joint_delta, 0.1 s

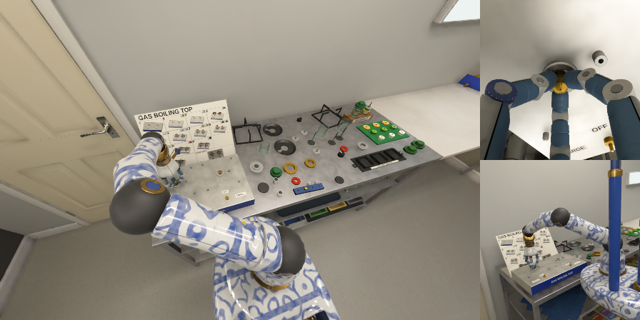R joints -71 54 -59 89 50 66 155, 486 295 956, 0 1 -100, -90 -44 0, 9, tips 0 -12 147, 11 6 146, -11 6 146. Torso joints 576. Base. Camera 13 128 1595, 61 -19 -77, -31 -95 0

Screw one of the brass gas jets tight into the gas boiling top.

R498504495497499506526491t500517491i482487487m519489487 B500500500
